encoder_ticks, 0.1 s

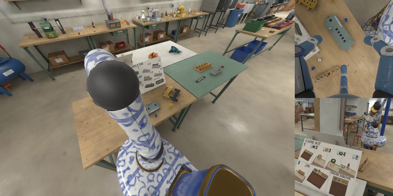R joints -44 10 -59 110 -16 76 -110, 362 -151 300, -28 -35 -89, -21 93 -30, 101, tips 0 -61 147, 50 28 147, -49 29 147. Torso joints 590. Base. Camera -7 94 761, 44 -48 -76, -74 -68 0
1548,2163,1375,3301,1862,2912,799,101,0,-61,147,50,28,147,-49,29,147,590,0,0,2048

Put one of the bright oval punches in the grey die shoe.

1571,2184,1378,3303,1992,2827,917,89,0,-58,147,41,23,146,-40,24,146,590,0,0,2048
